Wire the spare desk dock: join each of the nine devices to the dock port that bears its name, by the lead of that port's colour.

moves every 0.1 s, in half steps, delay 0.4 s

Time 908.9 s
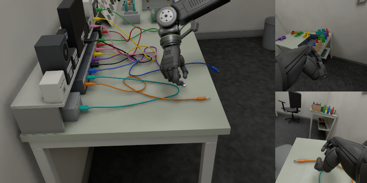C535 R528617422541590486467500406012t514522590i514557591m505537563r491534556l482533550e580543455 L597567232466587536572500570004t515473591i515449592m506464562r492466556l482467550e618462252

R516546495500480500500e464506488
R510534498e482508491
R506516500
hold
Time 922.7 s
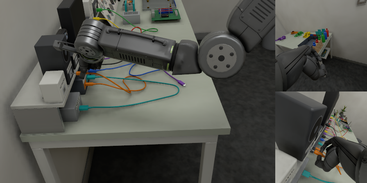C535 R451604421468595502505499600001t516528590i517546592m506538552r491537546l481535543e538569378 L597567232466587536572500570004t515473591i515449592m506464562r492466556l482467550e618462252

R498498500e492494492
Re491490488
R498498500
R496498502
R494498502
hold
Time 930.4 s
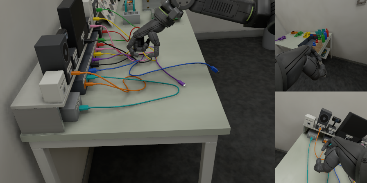C535 R501595424497595469400500508016t514519590i514559591m506536562r492534555l482533550e598567433 L597567232466587536572500569004t515473591i515449592m506464562r492466556l482467550e618462252

R560506509506430500500
R560506509506430502500
R560506509504432504500e505464528
R556506508504438504500e505456532
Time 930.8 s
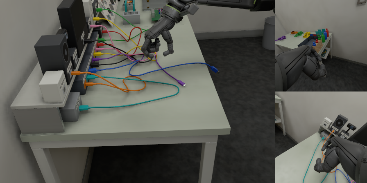C535 R511596426508596474404500470016t514519590i514559591m506536562r492534555l482533550e602558442 L597567232465587536572500570004t515473591i515449592m506464562r492466556l482467550e618462252

R550504506504446502500e503460528
R538502506504458502500e499472520
R528502503502470502500e499474518
R518502501500482500500
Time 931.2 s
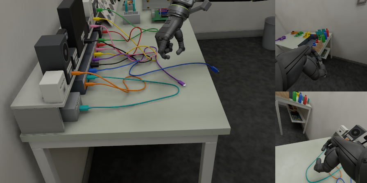C535 R521597427515597483425499434016t514519590i514559591m506536562r492534555l482533550e604552447 L597567232466587536572500569004t515473591i515449592m506464562r492466556l482467550e618462252

R508500500
hold
hold
B500500499
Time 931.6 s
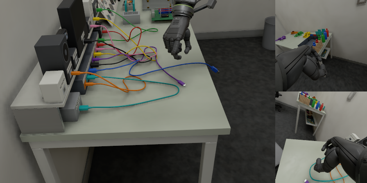C535 R527597428516598488441500419016t514519590i514559591m506536562r492534555l482533550e604547450 L597567232466587536572500570004t515473591i515449592m506464562r492466556l482467550e618462252

B504504489
B509509472
B515515455
B519518445
B521520442
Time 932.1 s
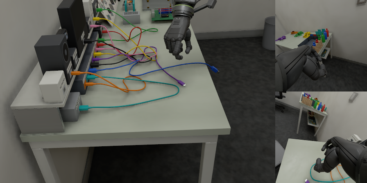C535 R527597428517598488441500419016t514519590i514559591m506536562r492534555l482533550e605546450 L597567232466587536572500569004t515473591i515449592m506464562r492466556l482467550e616462252

B519518447
B514513459
B507507478
hold
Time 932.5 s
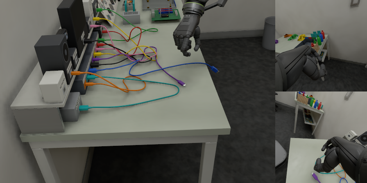C535 R537597433515598485431500428016t514519590i514559591m506536562r492534555l482533550e618546443 L579567228471587540581500559004t515473591i515449592m506464562r492466556l482467550e599462245

hold
hold
hold
hold
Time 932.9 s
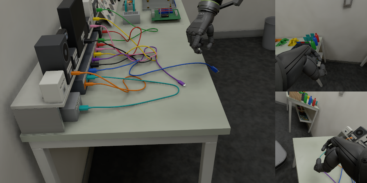C535 R543597434514598484424500435016t514519590i514559591m506536562r492534555l482533550e624546438 L564568227475587543587499550004t515473591i515449592m506464562r492466556l482467550e590462242

hold
hold
hold
R508506510502492502500
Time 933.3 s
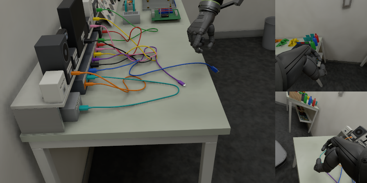C535 R544597435514598484424500435016t514519590i514559591m506536562r492534555l482533550e624546438 L565567228475587543586500550004t515473591i515449592m506464562r492466556l482467550e590462243

R513512523506484504500
R522524541508470508500e494490510
R532534557511460515500e491476522
R541544574513448519500e487472525
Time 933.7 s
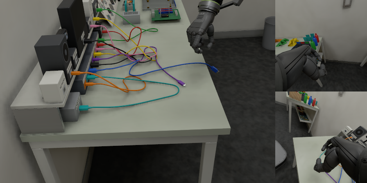C535 R544597435514598484424500435016t514519590i514559591m506536562r492534555l482533550e623546438 L565567227475587543586500550004t515473591i515449592m506464562r492466556l482467550e590462243

R548550586515440523500e481468529
R550554592513436525500e469468533
R550554594513436525500e461472532
R550554592511436526500e453478532
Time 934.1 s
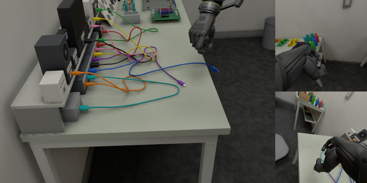C535 R547602443510599491438499421016t514519590i514559591m506536562r492534555l482533550e622543441 L565567227475587543586500550004t515473591i515449592m506464562r492466556l482467550e590462243

R548554590507438526500e441484529
R541562578505448524500e431496525
R527566561503460522500e423508517
R516564541503474518500e430518507
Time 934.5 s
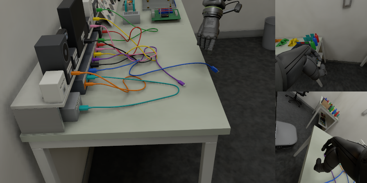C535 R556612460496600500473499404016t514519590i514559591m506536562r492534555l482533550e615539446 L565567227475587543586500550004t515473591i515449592m506464562r492466556l482467550e590462242

R509552526503486514500e442520501
R503532512e464514498
R502514504502498504500e484506499
hold
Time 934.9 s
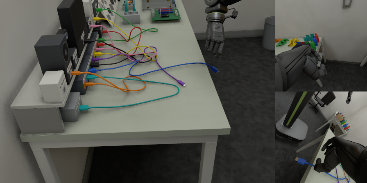C535 R562625473479598498504499400016t514519590i514559591m506536562r492534555l482533550e602540450 L565567228475587543586500550004t515473591i515449592m506464562r492466556l482467550e590462243

hold
hold
R502516498
R502534496
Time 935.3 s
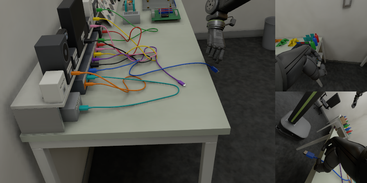C535 R562629475476597498507500400016t514519590i514559591m506536562r492534555l482533550e598542450 L565567227475587543586500550004t515473591i515449592m506464562r492466556l482467550e590462242

R502544494e458530488
R500540496e450526488
R498532498e456522488
R496524498502500500500e466520489
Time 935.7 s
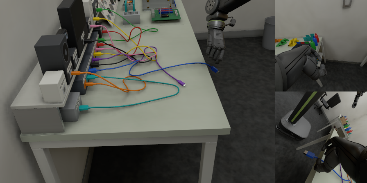C535 R562631475476597498507500400016t514519590i514559591m506536562r492534555l482533550e596544449 L565567227475587543586500550004t515473591i515449592m506464562r492466556l482467550e590462243

R498516496
hold
hold
hold
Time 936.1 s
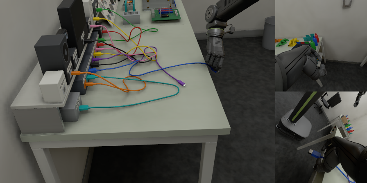C535 R562638474476597498507500400016t514519590i514559591m506536562r492534555l482533550e588549446 L565567227475587543586500550004t515473591i515449592m506464562r492466556l482467550e590462243

hold
hold
R502502502502504500500
R502504506504506500500
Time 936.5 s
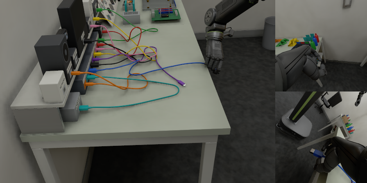C535 R561640474476597499507500400016t514519590i514559591m506536562r492534555l482533550e587549446 L565567227475587543586500550004t515473591i515449592m506464562r492466556l482467550e590462243

R502504506504508500500
R500502504504508500500
Rr500500501
R498502500502504500500
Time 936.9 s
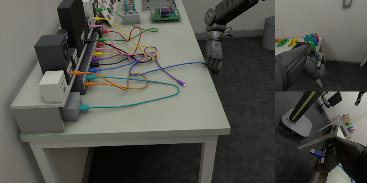C535 R561640475476597500505501400016t514519590i514559591m506536562r492534555l482533550e587549446 L565567227475587543586500550004t515473591i515449592m506464562r492466556l482467550e590462243

R498502500
hold
hold
hold
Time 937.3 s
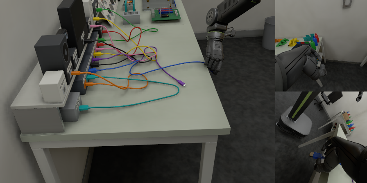C535 R562640475476597503502503400016t514519590i514559591m506536562r491534555l482533550e589549446 L565567227475587543586500550004t515473591i515449592m506464562r492466556l482467550e590462243

R498502496500500506500
R496502494499500514500
R494502490499500520500e531520485
R496500492499500518500e533530475
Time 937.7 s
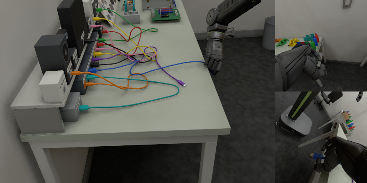C535 R562640475475597503502503400016t514519590i514559591m506536562r491534556l482533550e589549446 L565567227475587543586500550004t515473591i515449592m506464562r492466556l482467550e590462243

R500498496501500512500e527526479
Rr501500501
hold
hold
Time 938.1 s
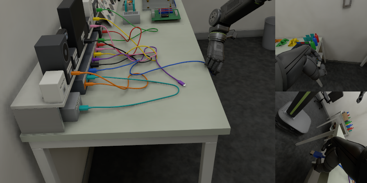C535 R561641474465594502502503400016t514519590i514559591m506536562r491533555l482533550e594551444 L565567228475587543586500550004t515473591i515449592m506464562r492466556l482467550e590462243

R500500500
hold
hold
R500500498500502500500r499500500
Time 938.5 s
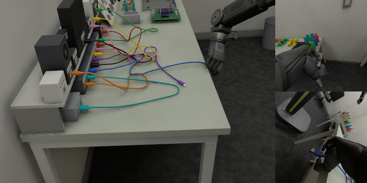C535 R561640474463593503502503400016t514519590i514559591m506536562r492533556l482533550e595553443 L565567227475587543586500550004t515473591i515449592m506464562r492466556l482467550e590462243

R500500498500504502500
R500500498498506504500
R500500496498506506500r500501500
R500500496498506506500
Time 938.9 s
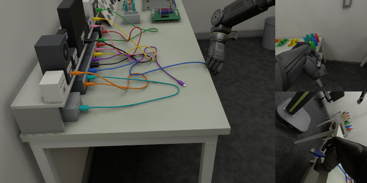C535 R561640474463593503501504400016t514519590i514559591m506536562r492533556l482533550e596553443 L565567227475587543586500550004t515473591i515449592m506464562r492466556l482467550e590462243

hold
hold
hold
hold
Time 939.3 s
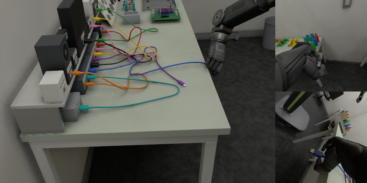C535 R560640473460592503497502400016t514519590i514559591m506536562r492534556l482533550e597554442 L565567227475587543586500550004t515473591i515449592m506464562r492466556l482467550e590462243

R504498500500498498500t500503500i500497500
R506496500500496496500t500505500i500495500
hold
Ri500495500
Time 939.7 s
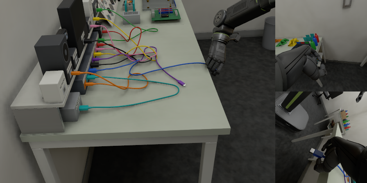C535 R560640473460592503497502400016t514520590i514559591m506536562r492534556l482533550e597554442 L565567227475587543586500550004t515473591i515449592m506464562r492466556l482467550e590462243

Ri500495500
Rt500502500i500495500
Rt500503500i500495500
R502498500t500498500i500495500
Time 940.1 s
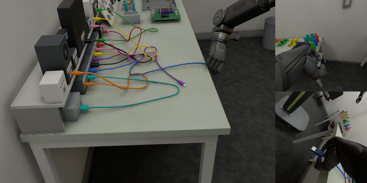C535 R561640473462592502499502400009t514524591i515554591m506536562r492534556l482533550e597553443 L565567227475587543586500550004t515473591i515449592m506464562r492466556l482467550e590462243

R502488502t501508496i502491495m500500499r500500499l500500499
R500472502t503519490i504484488m500500497r500500497l500500498
R500450500498500498500t504526483i505480482e545462518
R498434498498504494500t504524485i505480484m500500497l501500498
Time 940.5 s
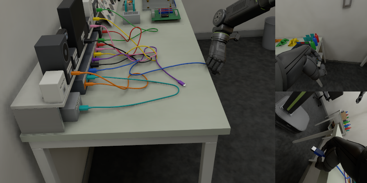C535 R561640473462592502499502400006t514525591i515550592m506536562r492534556l482533550e597553443 L565567227475587543586500550004t515473591i515449592m506464562r492466556l482467550e590462243

R494428490499514482500t504525485i505479484m500500497r500500498l501501498
R489430481497524470500r500500498
R485436473496534458500i505478483m500500497r500500498l500500498
R483438471492538452500
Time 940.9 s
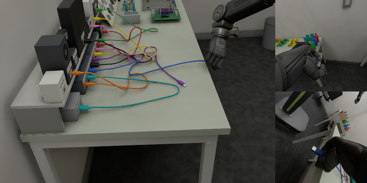C535 R561631474464593503497502400002t514527589i516548590m506536559r492534553l482533548e604548445 L565567227475587543586500550004t515473591i515449592m506464562r492466556l482467550e590462243

R481440471488540449500m500500497r500500498l500500498e493460520
R477442469484542451500e489478512
R468446453484546457500e496494504
R459452432484550461500m500501499r500501498l500501498e504500498
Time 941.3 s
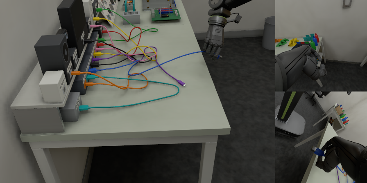C535 R559621470487599505481503402002t514528590i516548591m506536556r492534551l482533546e610536449 L565567227475587543586500550004t515473591i515449592m506464562r492466556l482467550e590462243

R448458410483554469500e510504496
R439462395483556475500e512510493
R435464387481556479500e517524485
R435464385481556481500r499501499e515542477
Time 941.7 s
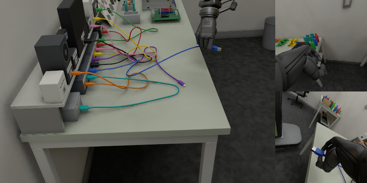C535 R554611462515599496455503411002t514528590i516548591m506537554r492534549l482534544e610533451 L565567228475587543586500550004t515473591i515449592m506464562r492466556l482467550e590462243

R435466385479558483500e515558467
R435468385479558487500e514564463
R433474385480558491500e510574452
R429482385484558495500e506572452
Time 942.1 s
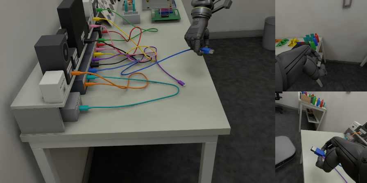C535 R543605442526594479428504430002t514528590i516548591m506537553r492535548l482535543e612537449 L565567227475587543586500550004t515473591i515449592m506464562r492466556l482467550e590462243

R427492385490558498500e498560460
R425498385494556500500e487552465
R425502385498556502500e480558459
R425502385498558504500e470572445
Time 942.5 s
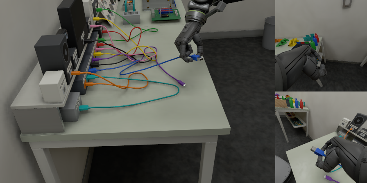C535 R531600421522589460409504459002t514528590i516548591m506537553r491536547l482535543e614548442 L565567227475587543586500550004t515473591i515449592m506464562r492466556l482467550e590462243

R425502385498558504500e461586426
R425500389498558504500
R430498411500562504500
R437496439502566504500
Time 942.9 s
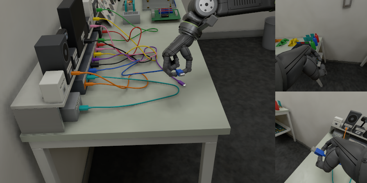C535 R515600397505588453400504497002t514528590i516548591m506537553r491536547l482535543e610559434 L565567227475587543586500550004t515473591i515449592m506464562r492466556l482467550e590462242

R447494472504568502500e464556402
R454494494504568500500e459532438
R458494506506568500500e452520460
R459496512506568500500e444520458
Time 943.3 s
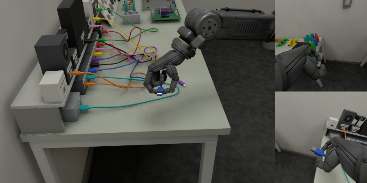C535 R503600384488588454405502530002t514528590i516548591m506537553r491536547l482535543e603575415 L565567227475587543586500550004t515473591i515449592m506464562r492466556l482467550e590462243

R459496512506568498500e438520447
R455496512504568498500e436524409
R445496516506568498500e432522353
R435502521506566498500e419510332
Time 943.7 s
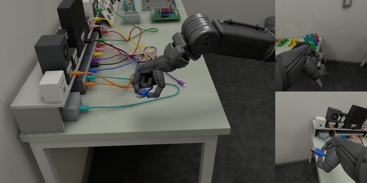C535 R494599384470589466425501567002t514528590i516548591m506537553r491536547l482535543e595580405 L565567227475587543586500550004t515473591i515449592m506464562r492466556l482467550e590462242

R417512528508560496500e396492367
R400520538510554494500e378474413
R396522542510544494500e374462444
R404524540508536496500e386456455
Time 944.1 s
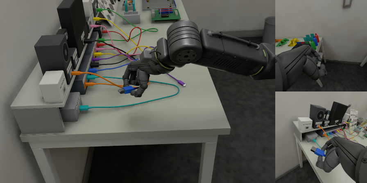C535 R484599387460590483459499591002t514528590i516548591m506537553r491536547l482535543e583584384 L565567227475587543586500550004t515473591i515449592m506464562r492466556l482467550e590462243

R419526526506524498500e405458472
R431528513504516500500
R446526506502510500500
R458522502500508500500
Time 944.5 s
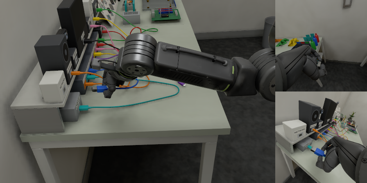C535 R464603395460592501490494599002t514528590i516548591m506537553r491536547l482535543e562578371 L565567227475587543586500550004t515473591i515449592m506464562r492466556l482467550e590462242

R474516503
R488510501
hold
hold
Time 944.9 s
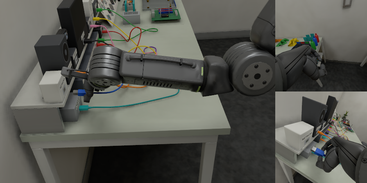C535 R454607396460591505497493600002t514528590i516548591m506537553r491536547l482535543e549572369 L565567227475587543586500550004t515473591i515449592m506464562r492466556l482467550e590462243

hold
R498496504498504494500
R496492510494510490500
R491488514491514484500
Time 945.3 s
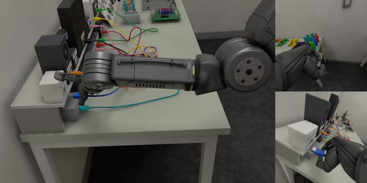C535 R453608396460592505497493600002t514528590i516548591m506537553r491536547l482535543e548571369 L565567227475587543586500550004t515473591i515449592m506464562r492466556l482467550e590462243

R491486516489516479500t506524484e444454496
R491486514491514482500e446454494
R494488510493512486500e458462494
R498492506494508492500e472474493
Re484484493
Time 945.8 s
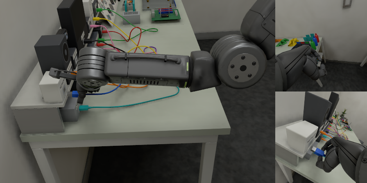C535 R452607398467594504503497600002t514528590i516548591m506537553r491536547l482535543e541566369 L565567227475587543586500550004t515473591i515449592m506464562r492466556l482467550e590462242

hold
hold
hold
hold
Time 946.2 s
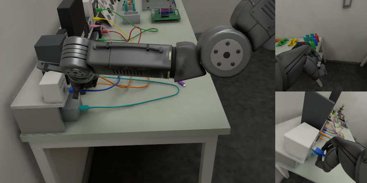C535 R450606399475597502510501600002t516528589i516548591m506537553r491536547l482535543e536561368 L565567227475587543586500550004t515473591i515449592m506464562r492466556l482467550e590462243

hold
R502498500
R502498498e494492490
R502498496t503523485i505478481e495490486
R500498496e493490488
R498500498502498500500e492492496
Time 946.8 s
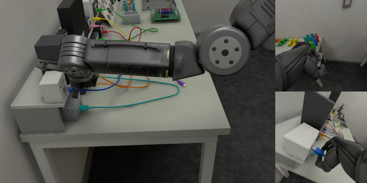C535 R451606399475597501510501600002t516528589i516548591m506537553r491536547l482535543e536561368 L565567227475587543586500550004t515473591i515449592m506464562r492466556l482467550e590462242

R496498502e494494500
R494498504504496502500
R494498504504496502500
R496498502504496502500
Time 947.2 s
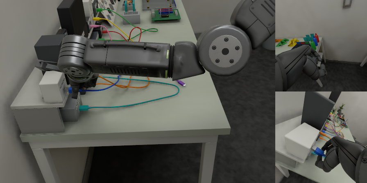C535 R450606399475597501510501600002t516528589i516548591m506537553r491536547l482535543e535560366 L565567227475587543586500550004t515473591i515449592m506464562r492466556l482467550e590462242

hold
hold
R498496500t505524484i506477480
R496494502500500498500
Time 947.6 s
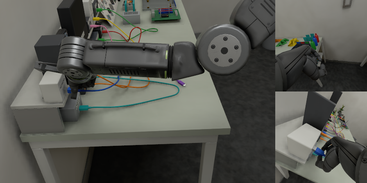C535 R449606399475597503508499600002t515528589i516548591m506537553r491536547l482535543e535560366 L565567227475587543586500550004t515473591i515449592m506464562r492466556l482467550e590462243

R494494502
R492494502
R488494501
R488494501
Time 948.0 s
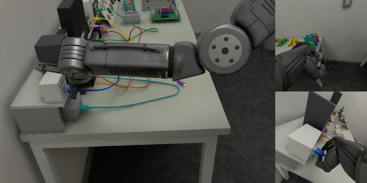C535 R449606399474597503507498600002t515528589i515548591m506537553r491536547l482535543e535560366 L565567227475587543586500550004t515473591i515449592m506464562r492466556l482467550e590462243

hold
Rt505525484i506476479
hold
hold
